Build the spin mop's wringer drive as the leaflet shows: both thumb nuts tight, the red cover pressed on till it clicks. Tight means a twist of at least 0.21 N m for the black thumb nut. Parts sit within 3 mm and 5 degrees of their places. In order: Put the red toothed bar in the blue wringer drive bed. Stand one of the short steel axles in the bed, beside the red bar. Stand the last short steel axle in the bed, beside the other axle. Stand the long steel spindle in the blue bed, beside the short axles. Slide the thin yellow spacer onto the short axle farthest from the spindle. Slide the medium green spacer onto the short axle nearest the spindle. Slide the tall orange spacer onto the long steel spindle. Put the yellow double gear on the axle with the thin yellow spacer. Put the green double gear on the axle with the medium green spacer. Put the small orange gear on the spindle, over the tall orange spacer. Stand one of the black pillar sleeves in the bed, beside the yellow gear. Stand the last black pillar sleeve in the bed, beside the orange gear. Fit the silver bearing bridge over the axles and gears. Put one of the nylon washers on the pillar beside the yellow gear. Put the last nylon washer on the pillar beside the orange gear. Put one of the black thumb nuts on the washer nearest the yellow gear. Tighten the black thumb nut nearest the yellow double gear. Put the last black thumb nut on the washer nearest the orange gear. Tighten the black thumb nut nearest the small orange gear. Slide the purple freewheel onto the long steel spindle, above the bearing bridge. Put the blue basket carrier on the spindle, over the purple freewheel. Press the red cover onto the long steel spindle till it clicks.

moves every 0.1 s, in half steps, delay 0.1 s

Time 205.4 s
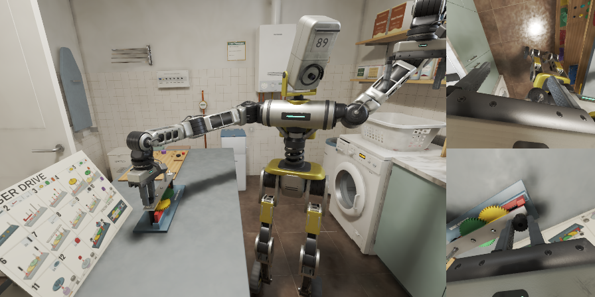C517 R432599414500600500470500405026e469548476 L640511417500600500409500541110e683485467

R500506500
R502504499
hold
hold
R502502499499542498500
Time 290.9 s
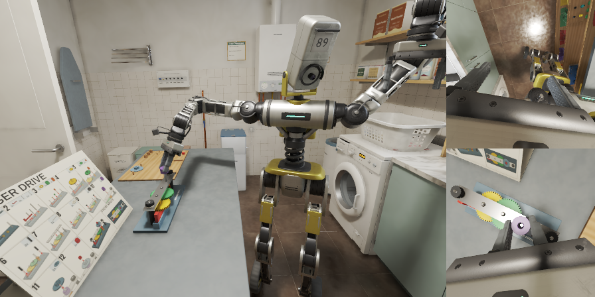C517 R433590460460588473443500582032e465533546 L640511417500600500409500541110e683485467

R500546500
R497542499
R500530500
R500516500
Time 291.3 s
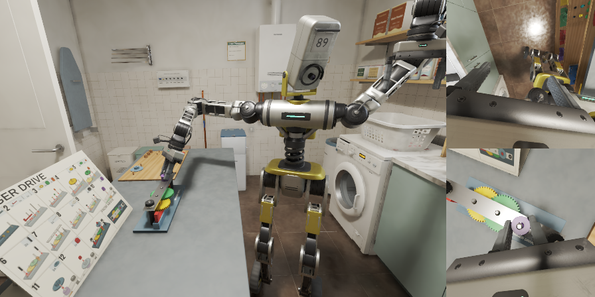C517 R433599461461588473443500582032e464535545 L640511417500600500409500541110e683485467

hold
hold
hold
R500502500500500500510
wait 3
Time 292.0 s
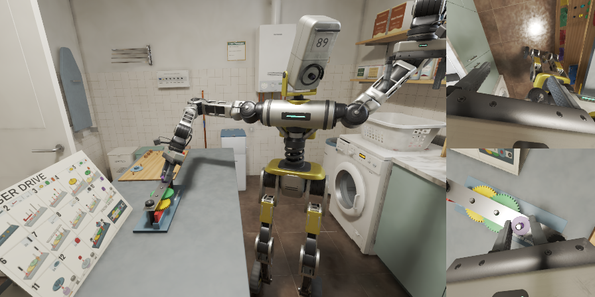C517 R433600460460587472443500582032e464535545 L640511417500600500409500541110e683485467

hold
hold
R500474500
R500432500
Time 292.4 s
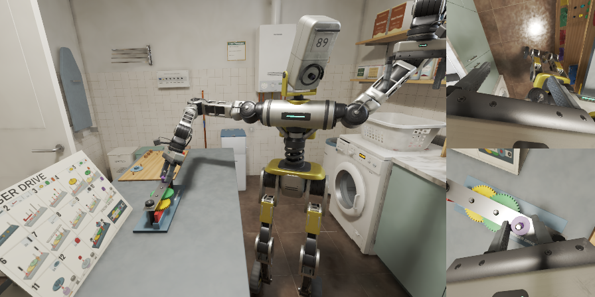C517 R433600461461588473443500582042e464535545 L640511417500600500409500541110e683485467

R486420519500504500500
R462446551500510500500e523460535
R439474575500516500500e528454536
R431490585500520500500
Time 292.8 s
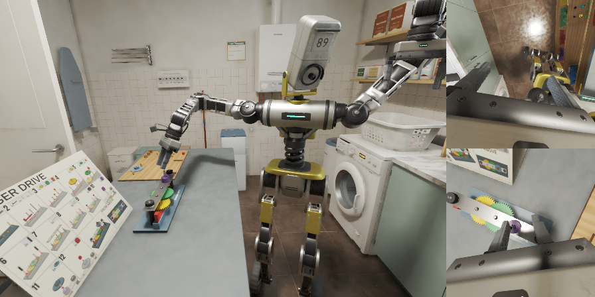C517 R428587467459588474447500585042e467529550 L640511417500600500409500541110e683485467

R431498588500520500500
R432498587500520500500
R431498588500520500500
R431500588500520500500
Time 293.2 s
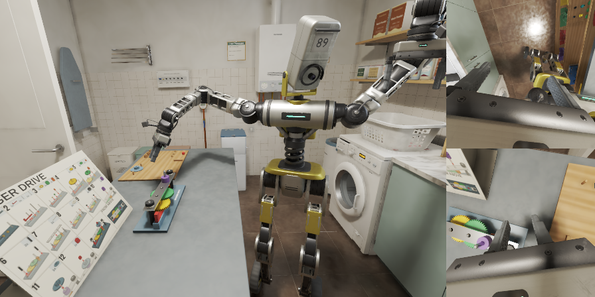C517 R413586486456588481460500592042e473520556 L640511417500600500409500541110e683485467

R431500588500520500500
R432500587502520499500
R432502587503520501500
R432506587501520502500
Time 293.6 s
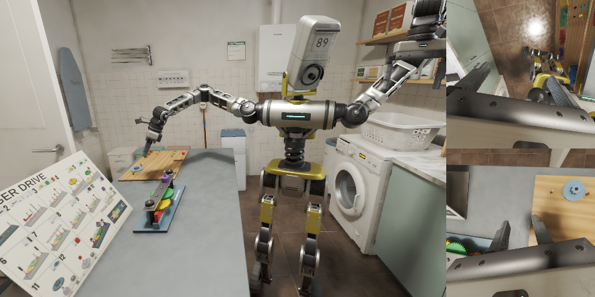C517 R398586505454588488474500597042e475518558 L640511417500600500409500541110e683485467

R432512587500520500500
R432516587500520500500
R435526583501520502500
R436536582501520502500
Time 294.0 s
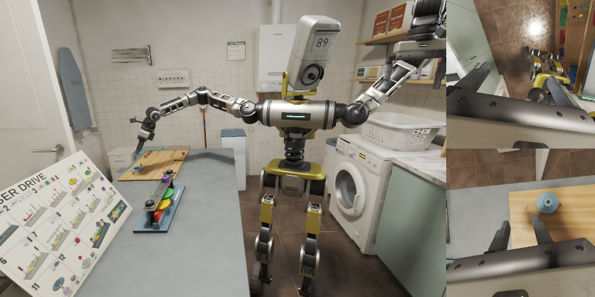C517 R384589524453588495489500599042e473521557 L640511417500600500409500541110e683485467

R442552576500518500500
R449568564500516500500
R463576546501514502500
R480572525
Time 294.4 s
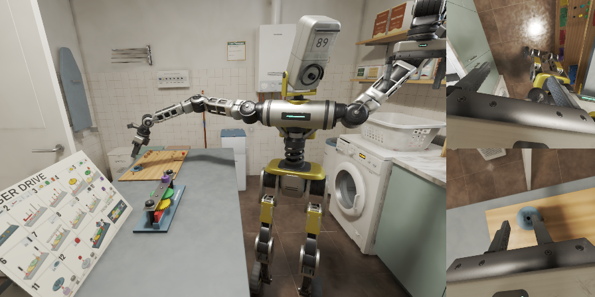C517 R372601539452588500502501600042e467531551 L640511417500600500409500541110e683485467

R492554510
R498526504
hold
R500500500500502500500
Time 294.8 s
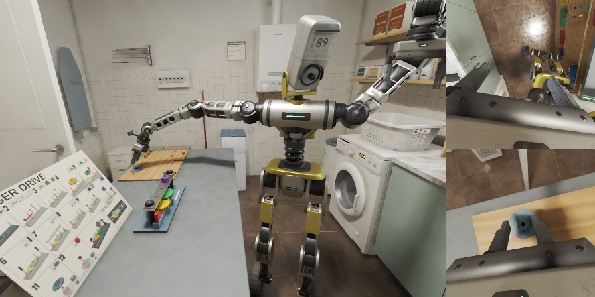C517 R370610542452588502504500600042e464538547 L640511417500600500409500541110e683485467

hold
hold
R502520499
R502538499
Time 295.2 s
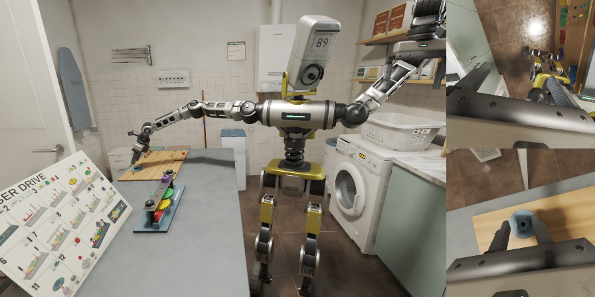C517 R370610542452588502505500600042e464538547 L640511417500600500409500541110e683485467

R500542500
R498532501
R500522500
R500512500
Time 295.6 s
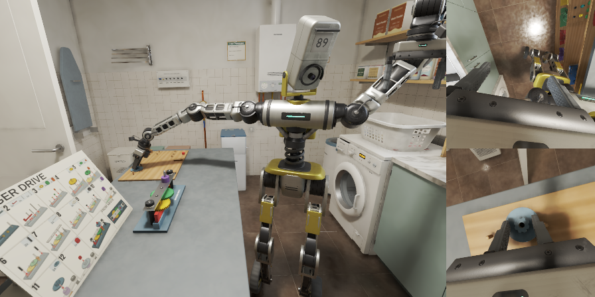C517 R370618542452588502505500600042e463542544 L640511417500600500409500541110e683485467

R500504500
hold
R500500500
hold
R500500500500500500460
R500500500500500500460
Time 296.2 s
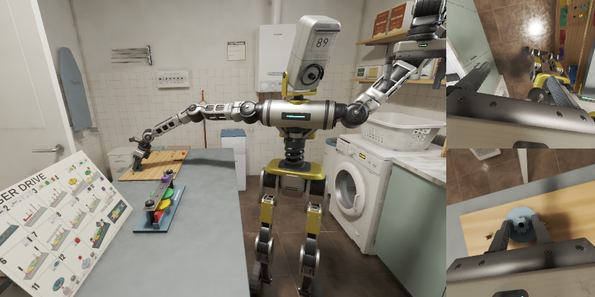C517 R370619542452588502505500600042e463543543 L640511417500600500409500541110e683485467

R500500500500500500460
hold
R500496500
R500478500
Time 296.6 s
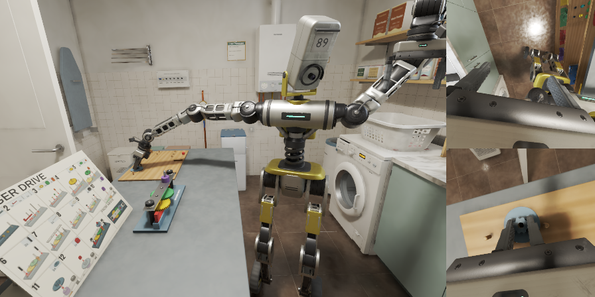C517 R370619542452588502505500600024e463543543 L640511417500600500409500541110e683485467

R500454500
R504426495
R512406485
R525400469e528448544
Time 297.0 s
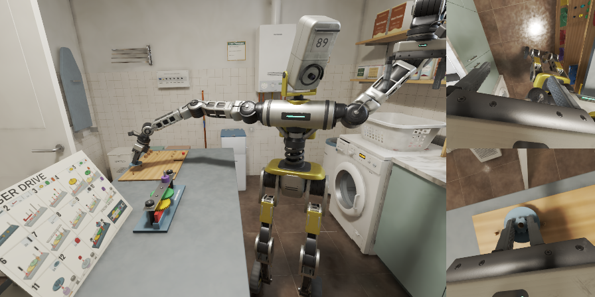C517 R371607541452588502505500600024e465537547 L640511417500600500409500541110e683485467

R538410452
R550428437
R559446426
R565460417
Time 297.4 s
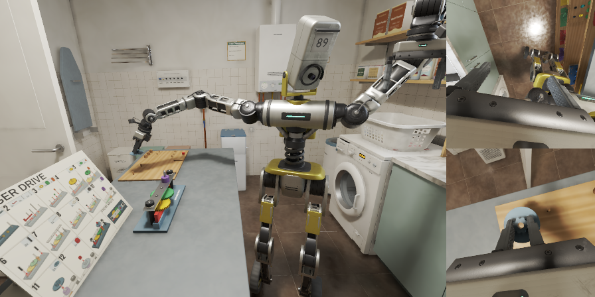C517 R380589530451587502505500600024e470526555 L640511417500600500409500541110e683485467

R568472413
R569484412
R570492409
R570496409e492506491
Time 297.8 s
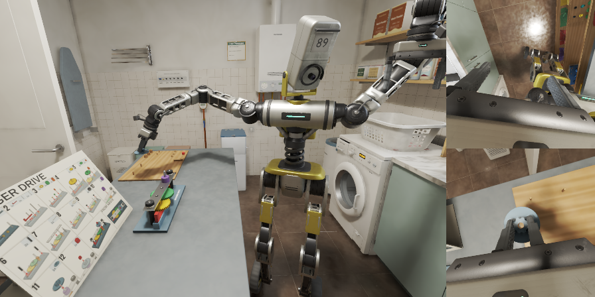C517 R394584511451587502505500600024e473520557 L640511417500600500409500541110e683485467

R571498411e484520486
R571500411
R570502409
R570504409
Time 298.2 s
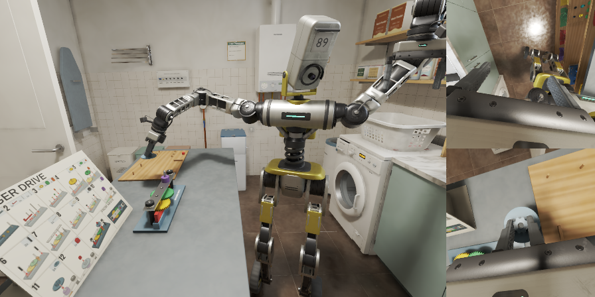C517 R410583492452587502505500600024e471523554 L640511417500600500409500541110e683485467

R571504411
R569504412
R568504413
R560508423
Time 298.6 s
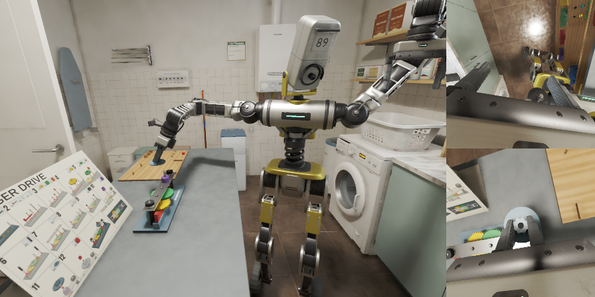C517 R425584473452588502505500600024e463536544 L640511417500600500409500541110e683485467

R550510437
R529506464
hold
R500500500
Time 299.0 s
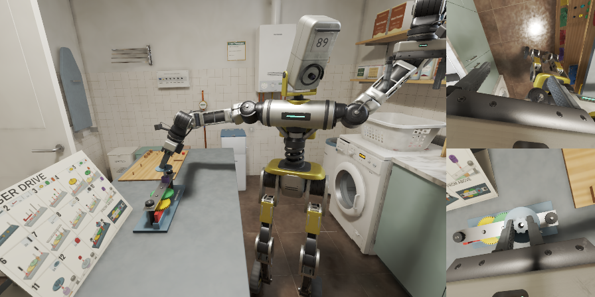C517 R433585462452588502505500600024e460551531 L640511417500600500409500541110e683485467

hold
hold
hold
R500508500
R500514500
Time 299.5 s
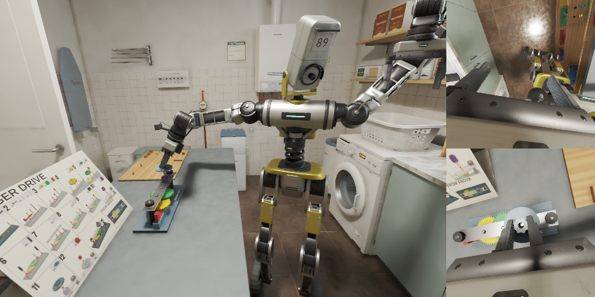C517 R433585462452588502505500600024e460551531 L640511417500600500409500541110e683485467

R500514500
R500510500
R500510500
R500510500
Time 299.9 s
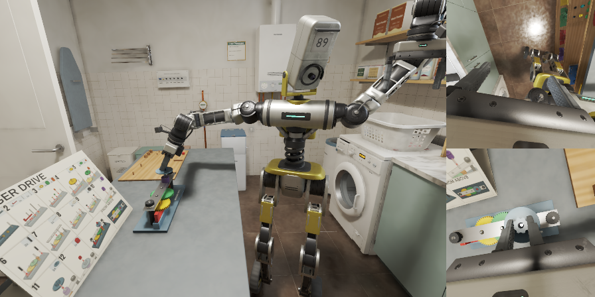C517 R433588462452588502505500600024e460551531 L640511417500600500409500541110e683485467

R500508500
hold
hold
hold
R500516500
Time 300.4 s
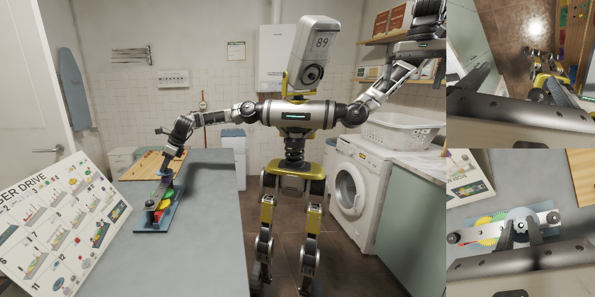C517 R433589462452588502505500600024e460552532 L640511417500600500409500541110e683485467

R500530500
R500528500
R500514500
R500504500
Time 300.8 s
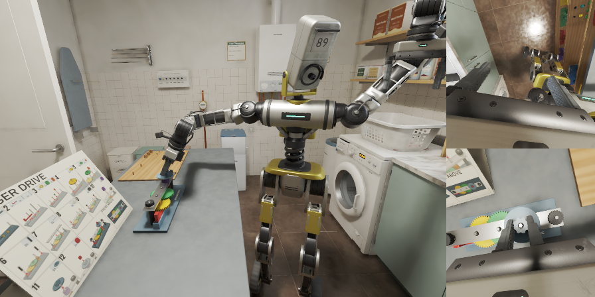C517 R433594462452588502505500600024e460552532 L640511417500600500409500541110e683485467

R500502500
hold
hold
R500500500500500500512
hold
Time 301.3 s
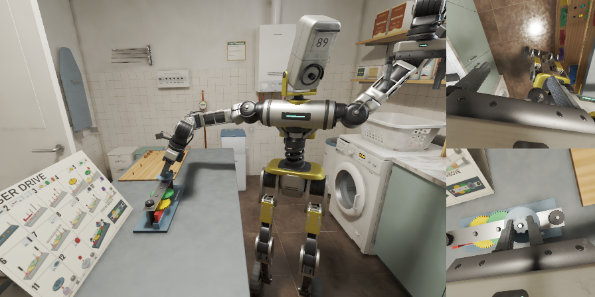C517 R433594462452588502505500600024e460552532 L640511417500600500409500541110e683485467

hold
hold
R499484510
R499456527501500497500
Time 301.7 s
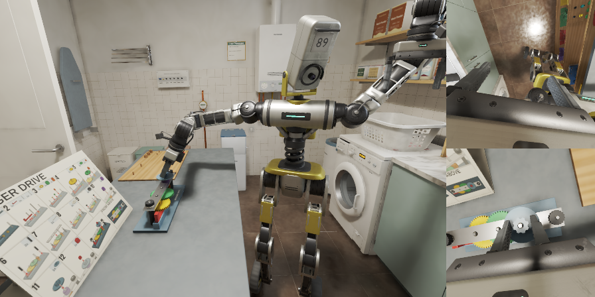C517 R433594462452588502505500600036e460552532 L640511417500600500409500541110e683485467

R499450553500500493500
R498470582499500491500
R498490599501500490500e545360588
R499498605500500488500e562372581
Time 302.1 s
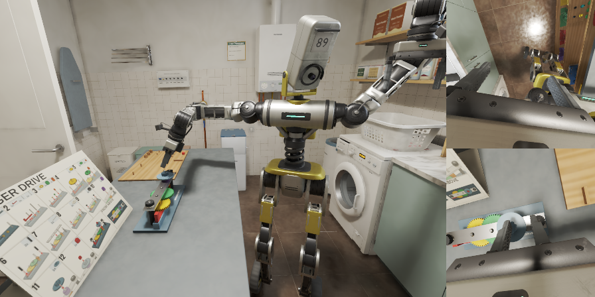C517 R433587472455589502505500600036e463537543 L640511417500600500409500541110e683485467

R498498606499500487500
R498498606500500488500
R498498606500500488500
R498500606500500488500
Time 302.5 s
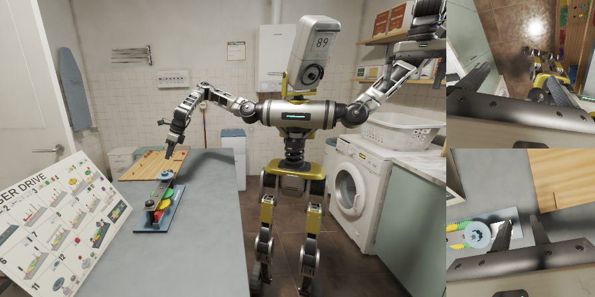C517 R432586495463593502504500600036e477514559 L640511417500600500409500541110e683485467

R488500603500500488500
R476500599501500490500
R461500594501500490500
R447500587502500492500e509518518
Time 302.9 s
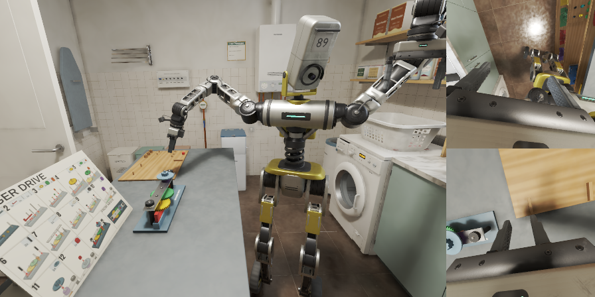C517 R430586517470596501505500600036e490507567 L640511417500600500409500541110e683485467

R444502586502500492500
R448502589500500493500
R457502595500500493500
R467502600500500493500
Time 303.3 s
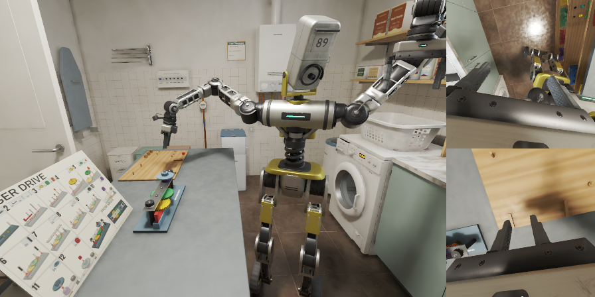C517 R419586537477597501505500600036e491511571 L640511417500600500409500541110e683485467

R478504602502500492500
R488504603502500492500
R498506604500500493500e507522515
R508510604499500491500e508526516
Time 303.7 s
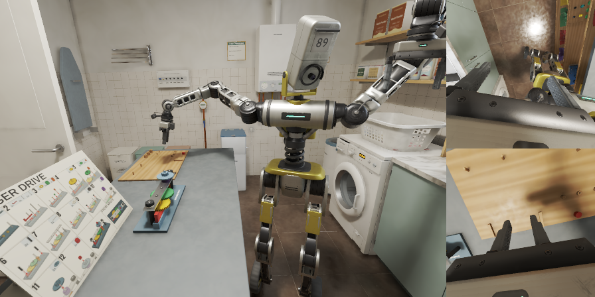C517 R414587559483599501505500600036e491515573 L640511417500600500409500541110e683485467

R519514602501500490500e507524515
R526518600501500490500
R536526596501500490500
R544536590501500487500
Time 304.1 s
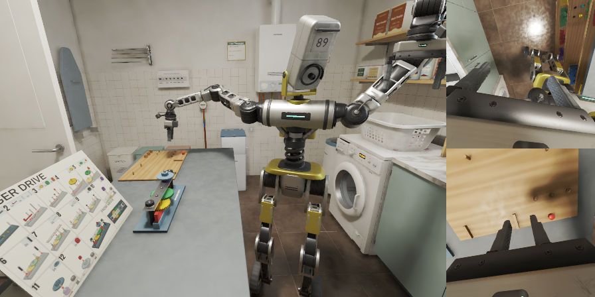C517 R417590581490599500505500600036e493520576 L640511417500600500409500541110e683485467

R547550577501500487500
R546566561501500490500
R538572540500500493500
R525568520
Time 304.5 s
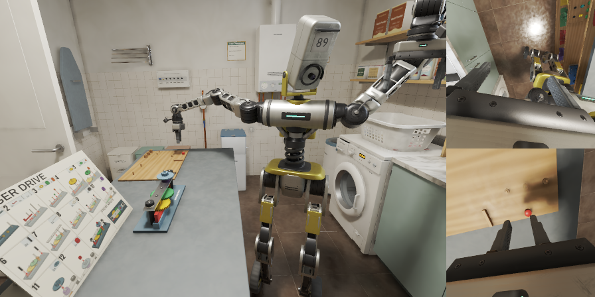C517 R427601597498600500505500600036e495526578 L640511417500600500409500541110e683485467

R512550507
R504524502e502516503
hold
hold
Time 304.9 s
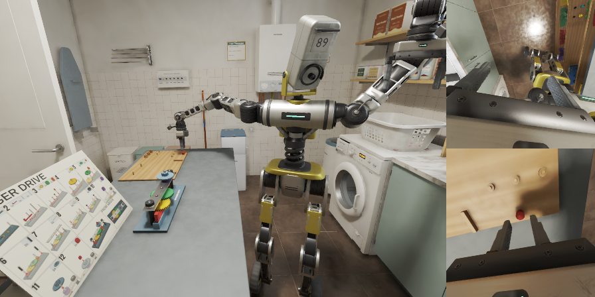C517 R431612600500600500505500600036e495532580 L640511417500600500409500541110e683485467

hold
R501520497
R501540497
R499542498
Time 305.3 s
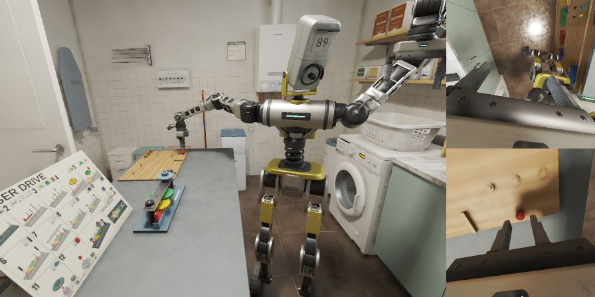C517 R431613600500600500505500600036e495533580 L640511417500600500409500541110e683485467

R500532500
R502522499
R500512500
hold
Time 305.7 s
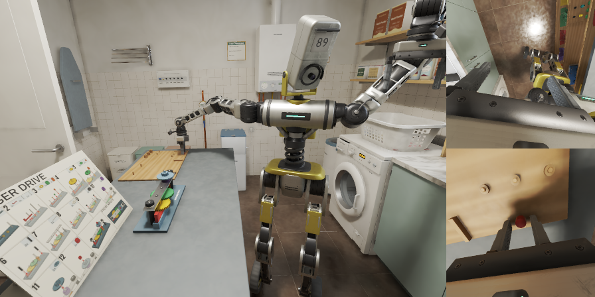C517 R431621600500600500505500600036e494537579 L640511417500600500409500541110e683485467

R500502500
hold
hold
R500500500500500500464
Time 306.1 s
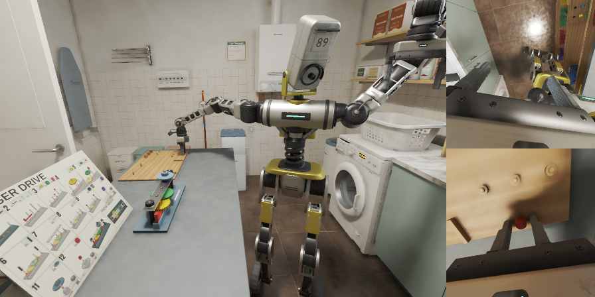C517 R431621600500600500505500600036e493537579 L640511417500600500409500541110e683485467

hold
hold
hold
R500496500
R500480500
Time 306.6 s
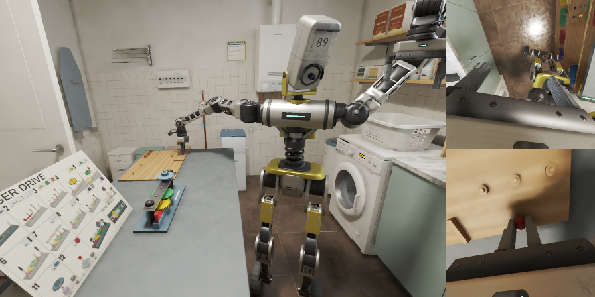C517 R431621600500600500505500600018e493537579 L640511417500600500409500541110e683485467

R500458500
R494432499500496500500
R488412493500490500500
R480408473500486500500e501458494
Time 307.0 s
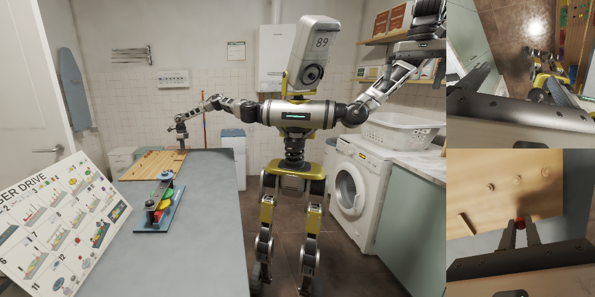C517 R430613600500600500504500600018e495532579 L640511417500600500409500541110e683485467

R473414451499484498500
R472430430499482498500
R474448412500480500500
R481462400500480500500
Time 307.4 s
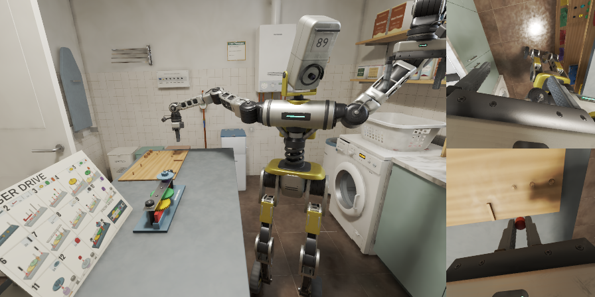C517 R425594590500600500492500600018e494523577 L640511417500600500409500541110e683485468

R487472396500480500500
R496480395497480499500e495486492
R505484394497482499500e496490493
R515488395500482500500e497488492
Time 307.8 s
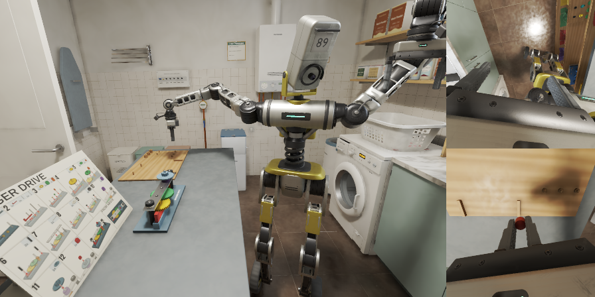C517 R422588568500600501477499597018e492517574 L640511417500600500409500541110e683485467

R525492395500482500500
R534494397497484499500
R538496401497486499500
R536498401499484498500
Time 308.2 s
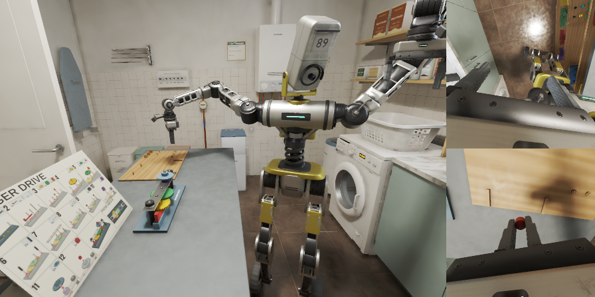C517 R427586546500600501465499594018e492514572 L640511417500600500409500541110e683485467

R526500397500482500500
R515502395500480500500
R507500393499480498500e450522468
R504500392499480498500e446532464
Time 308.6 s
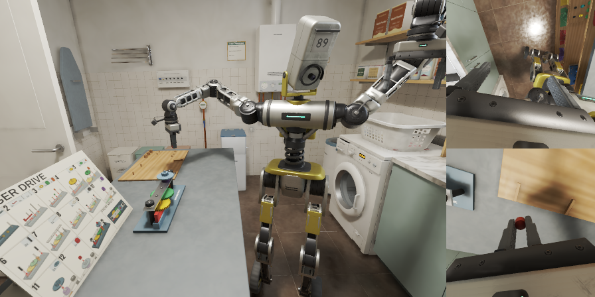C517 R433585524500600501453499588018e487513568 L640511417500600500409500541110e683485467

R502502394498480501500
R502502394498480501500
R503502391500480500500
R503502391500480500500
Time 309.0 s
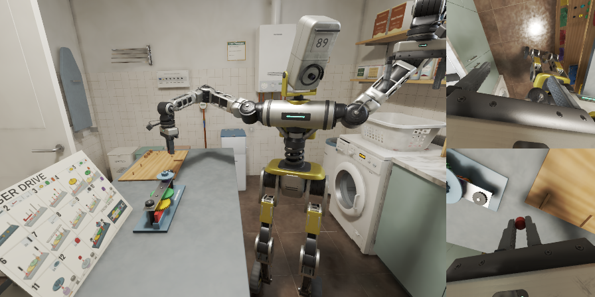C517 R434585501500600500440500580018e475521559 L640511417500600500409500541110e683485467

R502504394500480500500
R502504394500480500500
R504504395500480500500
R504506407498486501500e476574411
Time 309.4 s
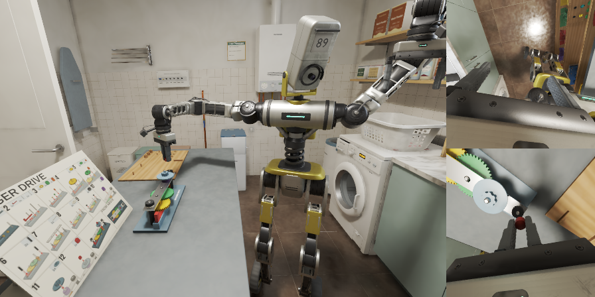C517 R434586477500600501429500570018e463538543 L640511417500600500409500541110e683485467

R503508424498492501500
R502506456
hold
hold
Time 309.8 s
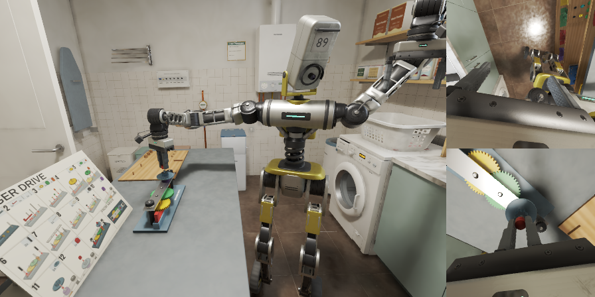C517 R435587461500600500424500565018e459550527 L640511417500600500409500541110e683485468

hold
R500506500
R497512499
R498514501
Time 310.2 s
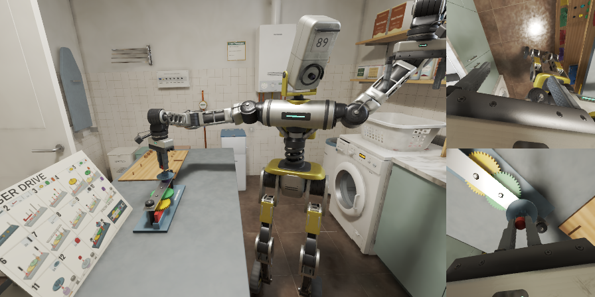C517 R435588461500600500424500565018e459550527 L640511417500600500409500541110e683485467

R500512500
R500508500
R500510500
hold
